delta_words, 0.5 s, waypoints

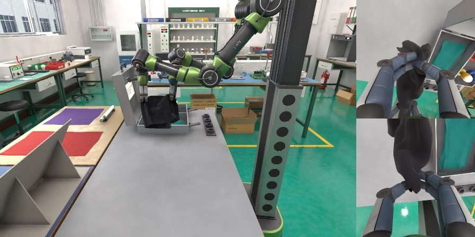R -37 359 1147, -10 99 -1, 7 1 100, 0, tips 0 -6 141, 12 7 144, -12 8 144. L -190 359 1143, 0 100 0, -14 0 99, 0, tips 0 5 141, 12 -6 144, -12 -8 144. Base. Camera 634, 0 39 92, 100 1 0

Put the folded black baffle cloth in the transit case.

R right 0 tipaway 0t500518490i500484492m500484492 L right 0 tipaway 0t500482490i500514493m500517492 B497447483
